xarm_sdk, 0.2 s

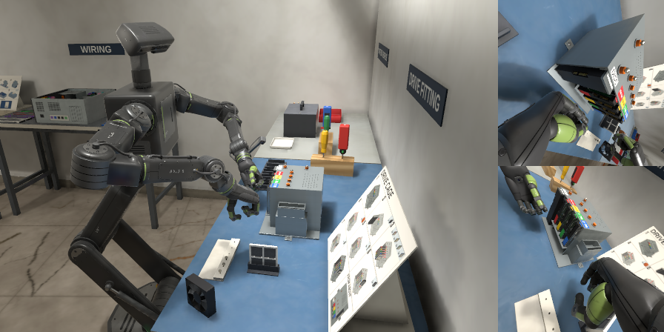R 385 -314 106, 1 1 -100, 86 51 1, 8, tips 17 31 106, 18 63 108, 6 43 74, -10 40 66, -21 39 59. L 407 -63 111, -1 -100 4, -53 4 85, 0, tips 15 -44 124, 21 -54 126, 4 -50 125, -13 -51 121, -28 -53 109. Base. Camera 457 -1319 676, -5 93 -37, 100 4 -3
right.set_servo_cartesian([385.0, -314.4, 106.2, 179.3, -0.5, 120.5])
right.set_gripper_position(67)
right.move_thumb(17.3, 30.7, 106.1)
right.move_index(17.8, 63.4, 107.9)
right.move_middle(6.2, 43.2, 74.1)
right.move_ring(-9.6, 39.8, 66.5)
right.move_little(-21.4, 39.2, 59.3)
left.set_servo_cartesian([407.5, -63.3, 110.8, 87.1, -32.2, 0.7])
left.set_gripper_position(0)
left.move_thumb(15.0, -43.9, 123.8)
left.move_index(21.4, -53.8, 125.6)
left.move_middle(4.4, -50.5, 125.3)
left.move_ring(-12.8, -50.8, 121.5)
left.move_little(-27.7, -52.9, 109.3)
base.move(0.0, 0.0, 0.0)

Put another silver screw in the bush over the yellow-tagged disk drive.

right.set_servo_cartesian([360.4, -350.1, 73.4, 179.5, -0.2, 120.4])
right.set_gripper_position(71)
right.move_thumb(17.2, 30.3, 106.2)
right.move_index(17.3, 62.6, 107.7)
right.move_middle(5.8, 43.7, 73.5)
right.move_little(-21.2, 39.2, 59.3)
left.set_servo_cartesian([407.4, -63.2, 110.9, 87.1, -32.2, 0.7])
left.move_thumb(15.0, -47.2, 122.3)
left.move_index(21.1, -51.1, 124.7)
left.move_middle(4.5, -49.6, 124.9)
left.move_ring(-12.8, -50.7, 121.5)
left.move_little(-27.7, -53.1, 109.3)
base.move(0.0, -0.1, 0.0)
